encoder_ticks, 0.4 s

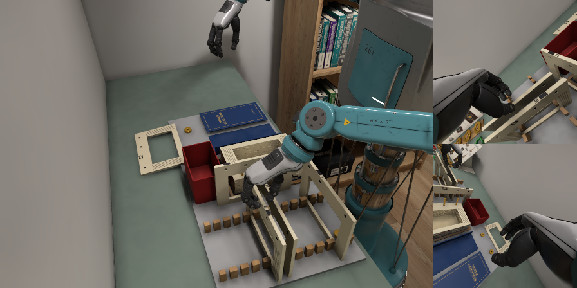R joints 84 62 -67 116 75 -73 29, 479 -241 312, 0 0 -100, 91 42 0, 45, tips 15 17 124, 24 77 125, 6 77 126. L joints 93 50 -103 102 52 -57 66, 552 242 180, 0 0 -100, -100 0 0, 17, tips 15 -31 124, 24 -63 125, 6 -62 125. Torso joints 399. Base. Camera 756 698 748, -18 -75 -64, -96 28 -5
3006,2757,1288,3369,2901,1223,2378,45,15,17,124,24,77,125,6,77,126,3108,2616,873,3207,2640,1398,2802,17,15,-31,124,24,-63,125,6,-62,125,399,0,0,2048

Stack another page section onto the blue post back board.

3006,2757,1288,3369,2900,1223,2379,45,15,17,124,24,77,125,6,76,126,3088,2611,871,3193,2629,1416,2802,17,15,-31,124,24,-63,125,6,-62,125,399,0,0,2048
